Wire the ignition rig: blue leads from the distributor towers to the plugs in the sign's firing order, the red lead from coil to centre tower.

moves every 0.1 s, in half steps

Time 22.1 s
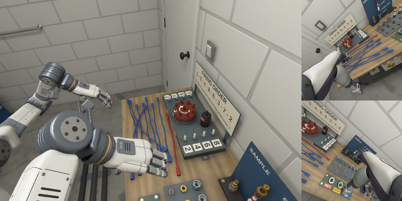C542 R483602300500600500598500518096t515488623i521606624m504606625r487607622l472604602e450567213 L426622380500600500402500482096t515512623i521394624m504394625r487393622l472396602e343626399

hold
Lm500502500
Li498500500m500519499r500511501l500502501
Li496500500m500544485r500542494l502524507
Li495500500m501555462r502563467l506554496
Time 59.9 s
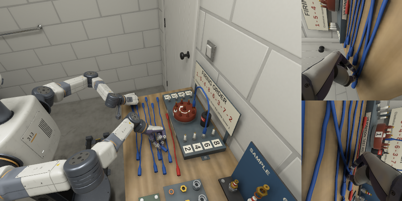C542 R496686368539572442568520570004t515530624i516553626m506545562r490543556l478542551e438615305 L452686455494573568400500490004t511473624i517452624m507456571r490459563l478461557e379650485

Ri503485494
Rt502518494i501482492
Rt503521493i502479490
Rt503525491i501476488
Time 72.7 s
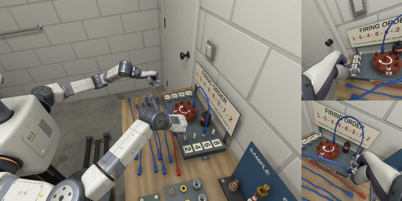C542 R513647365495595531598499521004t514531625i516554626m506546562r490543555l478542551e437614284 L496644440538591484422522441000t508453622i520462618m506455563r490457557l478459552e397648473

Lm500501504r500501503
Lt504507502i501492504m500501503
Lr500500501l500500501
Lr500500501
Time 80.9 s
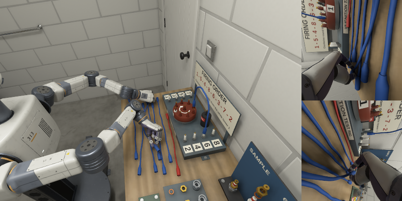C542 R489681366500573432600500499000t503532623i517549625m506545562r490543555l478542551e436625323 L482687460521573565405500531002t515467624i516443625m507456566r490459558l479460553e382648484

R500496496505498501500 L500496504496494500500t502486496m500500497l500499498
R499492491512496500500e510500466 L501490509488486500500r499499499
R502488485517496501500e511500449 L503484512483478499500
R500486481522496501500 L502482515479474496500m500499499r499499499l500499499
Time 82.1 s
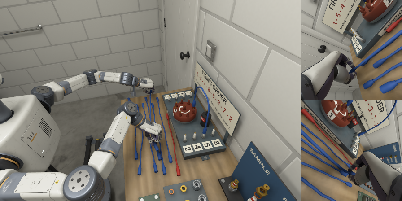C542 R489668362503595470600499506001t506532624i518550625m506545562r490543555l478542551e439621294 L483671463513594532403519485001t516465623i518442625m507455563r490457556l478458551e381645485

R517438501533502501500 L518428487467490480500t503471487i504530484
R525446503533502501500t509530488 L529438475468490482500
R536454506536502502500t517529489i506471483 L544448464466490483500t504471486
R543462509536502502500t518523492i504480487 L552456455466490483500
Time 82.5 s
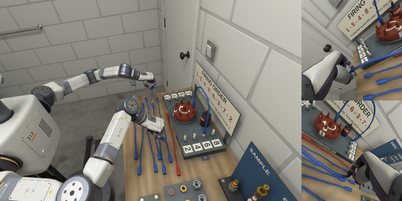C542 R493656364502600493600498504000t501544619i519537620m506545562r490543555l478542551e438620288 L489658458524596511408526473001t514465624i516443625m507455563r490457556l478458551e385644484

R552468508536504502500 L561464449466490483500t505476490i505524489r500500499
R558472507537504499500 L567466448465488484500t504484494i503517493m500499499r500499499
R562476502537504499500t512513495i502491494 L572468449465486484500t503488496i502513495e556500457
R566476497537504499500i501494496 L576468452466486486500e555500453
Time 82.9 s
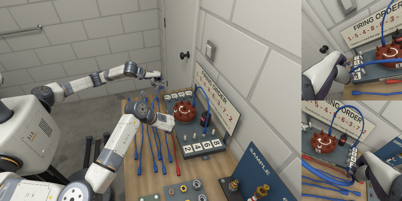C542 R505650366502598519600498501000t508556615i521528615m506545562r490543555l478542551e438623287 L503650447535593490414528458003t515466623i516443625m507454562r490456555l478458550e395645476

R569480494535504500500 L575470455465486488500m500501500e555498448
R570482493535506500500t509508497i502490493 L575472457465486488500e556496443
R570488493537506499500 L574474460466484490500t503485495e554494439
R570494493537506499500 L574478460464484491500t504482493i503517493
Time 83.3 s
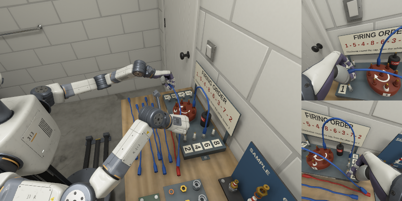C542 R519646366502590543600499497000t510557616i520531617m506546563r490543555l478542551e438626288 L519644437544585472421522443000t515463623i517447623m507455562r490456555l478458550e407644464

R568502492536504497500 L569484459464482494500t502482493i503517492
R562506495536504497500i502493494 L562492460465482496500t502480492i504520491
R555512497536504497500i502493495 L555502460465480496500t502478490i504522488
R548516499536506497500i501496497 L549508461466480497500t502486494i501514493
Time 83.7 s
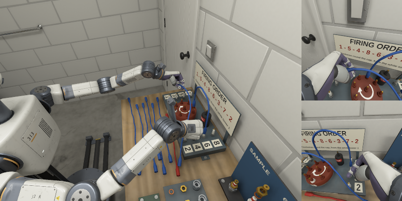C542 R532646366504577564600500494000t509556616i521527614m506546563r490543555l478542551e438631292 L532642429552574457429508430000t514459621i518451622m507455562r490456555l478458550e416643451

R538520493527506498500t507503499i499502502m500500498r499501499l500501499 L539520467476480498500t503485494
R527520486513504499500t506495502i499509505m500501498r499501498l500501498 L530526477487478498500
R515512486504502500500t504487505i498516508 L518524487496482498500i501515493
Rt504483506i499518508m500499499r500500499l500499500 L509514495499488498500i501515493
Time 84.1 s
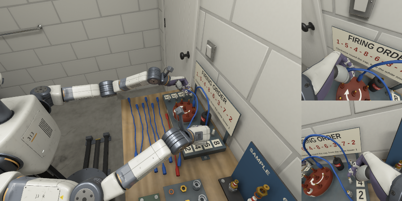C542 R539650364506568573600500491000t510554617i519534618m506547562r489544554l478543549e438635294 L539646423559568456440500420000t514458621i519451623m507455562r490456556l478458550e420643443

R500502500t504485506i500515507m500498502r500499503l501499503 L502506499500494500500
Rm500498504r500498504l501498504 Lt504484494i501516492
Rt504485505i500514506m500498511r500497510l501497508
Rt504491504m500499511r500498510l501498508 L500500500
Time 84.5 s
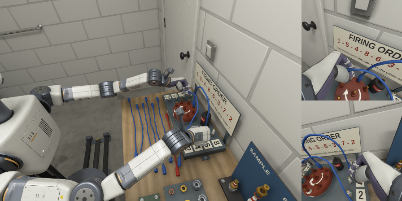C542 R539650364506568573600500491000t509545620i519542622m506544566r490541559l478540554e438635294 L540647423560568458442500418000t513459622i519451623m507455562r490456556l478458550e420644442

Lt504483493i502516492
R500498500497500499500t504488502i500516503m500500503r500500502l501500502 L496498500
R497498499490498499500t501486501i498519501r500500501l500500501 L486492499
R493496500482494497500t501488500i498515500 L474484499
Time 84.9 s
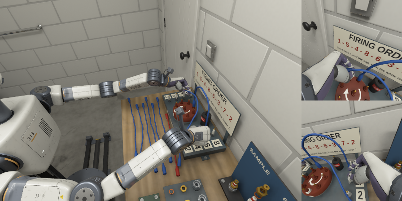C542 R538650364506570571600500491005t513532624i519560628m506544574r490540566l479539559e438634295 L538646423560568458442500418000t512459622i517451623m507455562r490456556l478458550e420644443

R488494500474490495500t501494500i498508498 L462478499
R484492500468490494500i498502498 L454476497e481510535
R478494499466490495500 L446480500t505481492i503518491e477514539
R476496498467490496500 L442484500t505478491i504521489e478516537
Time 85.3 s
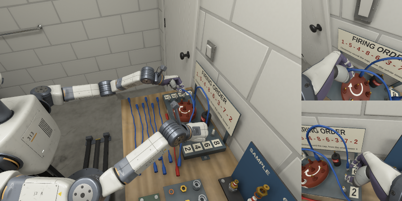C542 R535649363505583555600494499015t514526624i516567625m506544574r490540567l478539560e439630295 L529642423560568458442500418000t512459622i517451623m507455562r490456555l478458550e416647449

R472498500467490496500 L440488501t506476488i505524486e474516539
R468500501466490495500t501501500i499500500 L437490500t507474487i505525485
R465500500466488495500 L432494504i505525485
R463504501469488495500t501501501e502480487 L429496506t507474487
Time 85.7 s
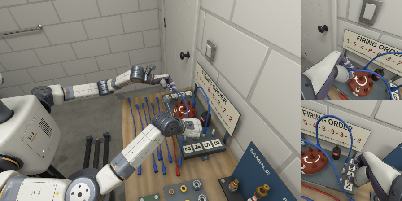C542 R529649362505594535599491508014t514526624i515567625m506544574r490540567l478539560e439627293 L516640423560568458442501418000t512458622i517452623m507455562r490456556l478458550e410651457

R463506504469490495500e501480490 L428500508
R461508505466490495500 L428502513
R459510506466490495500 L428506516
R459512506469490495500 L429508517
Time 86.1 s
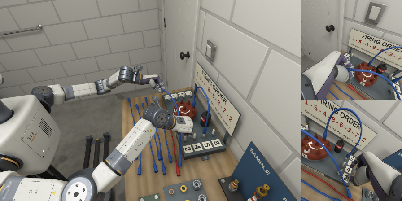C542 R521651362508599513598490517014t515527625i515567625m506544574r490540567l478539560e439624291 L501640425560568458442501418000t511458622i517452623m507455562r490456556l478458550e402655465

R459516506470490497500 L430510519
R460518508470490497500 L432510522e448508545
R461520509469490495500 L435514528e444504546
R464522510469490495500 L435514532e440506543
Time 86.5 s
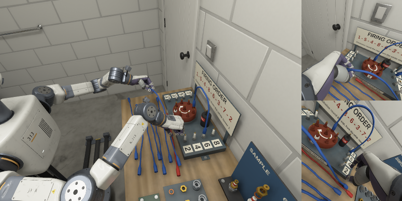C542 R513655363511599492596492526014t515527625i515567625m506544574r490540567l478539560e439623291 L487642430560568458442501418000t511458622i518452623m507455562r490456556l478458550e391657474

R466526509470490497500 L436518534t507475488i505523487e434502545
R468528510472490496500 L438518537t506482493i503516492
R471530510472490496500 L443520541
R476532510472490496500 L445520545i503517492
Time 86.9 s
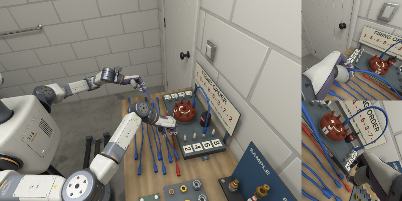C542 R506660364516595472594495535014t515527625i515567625m506544574r490540567l478539560e439622294 L474646437560568458442500418000t511459622i518452623m507455562r490456555l478458550e376657483

R480534510473492498500 L448522550
R484534512475492497500 L454522548i503518491
R489530509479494496500 L463518543t506481492
R494524506485494498500 L474514534
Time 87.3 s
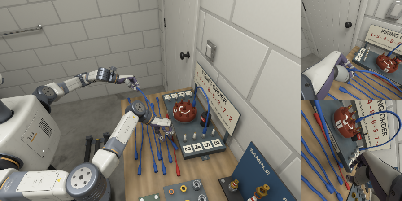C542 R503667365520588457591499540014t515527625i515567625m506544574r490540567l478539560e439623299 L464650447560568458442500418000t511459622i518452624m507455562r490456555l478458550e359652491

R499514503490496499500 L485508521
R500510500 L491506512
R500504500497500499500
hold
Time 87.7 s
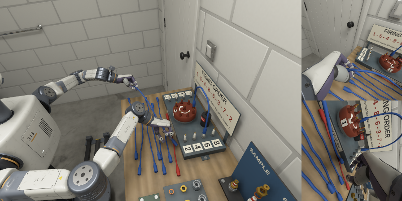C542 R503669365522586453591500542014t515527625i515567625m506544574r490540567l478539560e439624300 L462652450560568458442500418000t511459622i518452624m507455562r490456555l478458550e353649493

hold
R504510511511494496500
R510520520521490492500e499514475
R512526521527486491500 Le500498500
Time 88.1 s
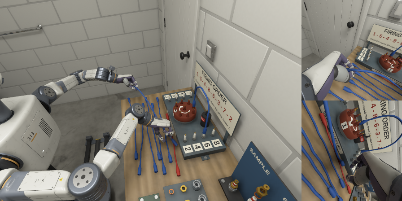C542 R504671368526588460589495545014t515527625i515567625m506544574r490540567l478539560e439625299 L462652450560568458442500418000t511459622i518452624m507455562r490456555l478458550e354649493

R514526520527486491500
R512526521526486489500
R512528521524488490500
R512528512515492493500
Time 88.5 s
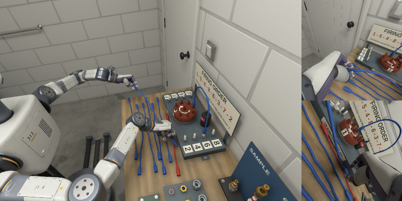C542 R507676373535591479584480551014t515527625i515567625m506544574r490540567l478539560e439631293 L462652450560568458442500418000t511459622i518452624m507455562r490456555l478458550e353649493

R512530500
R511530496502500499500
R510528494
R507520496
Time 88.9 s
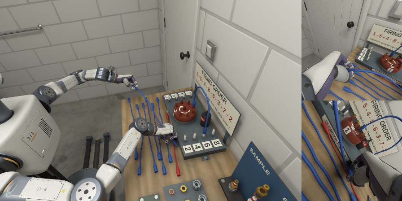C542 R509682373536592482583478551014t515527625i515567625m506544574r490540567l478539560e438635292 L462652450560568458442500418000t511459622i518452624m507455562r490456555l478458550e353649493

R505512497
R503504498
hold
hold
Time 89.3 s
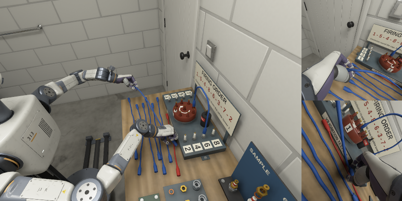C542 R510684372536592482583478551014t515527625i515567625m506544574r490540567l478539560e438636292 L462652450560568458442500418000t511459622i518452624m507455562r490456555l478458550e353649493

R500500500t500506500i500496501
hold
Rt500506500i500495500
Rt500505500i500492500
